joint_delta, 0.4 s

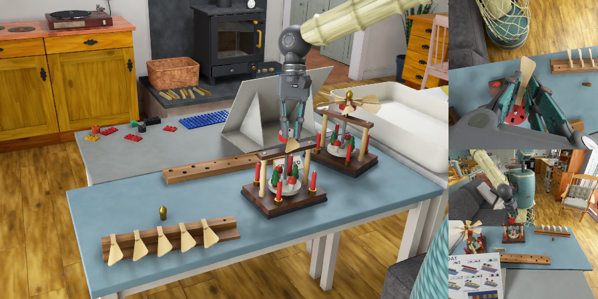R joints 161 34 4 105 -17 -70 -121, 625 -364 234, -21 30 -93, 81 58 1, 17. Torso joints 475. Base. Camera 126 570 705, 55 -71 -45, -79 -62 1

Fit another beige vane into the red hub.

R506497504493506486503500 B500500500
